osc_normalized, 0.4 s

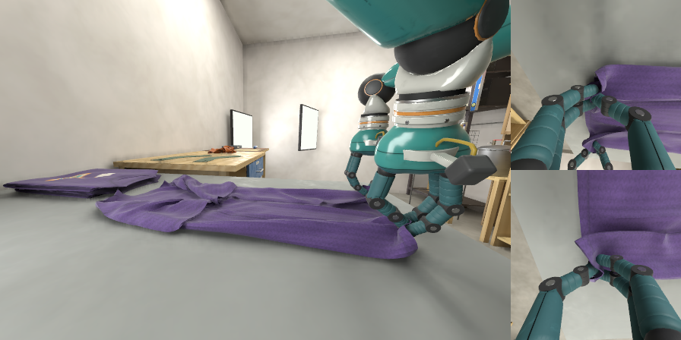R 411 -485 45, -2 -1 -100, 68 74 -2, 0, tips 0 -5 141, 12 8 144, -12 7 143. L 283 -352 46, 10 -24 -97, 72 69 -10, 0, tips 0 2 140, 12 -5 143, -12 -6 144. Base. Head -28 10. Camera 178 -44 168, 87 -46 -17, -47 -88 0

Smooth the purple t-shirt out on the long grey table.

[-0.031, -0.034, 0.024, -0.016, 0.008, 0.000, 1.00, 0.000, 0.000, 0.000, 0.000, 0.000, 0.000, 0.000, 0.000, 0.000, -0.032, -0.036, 0.025, -0.021, 0.027, 0.000, 1.00, 0.000, 0.000, 0.000, 0.000, 0.000, 0.000, 0.000, 0.000, 0.000, 0.000, 0.000, 0.000, 0.000, 0.000]
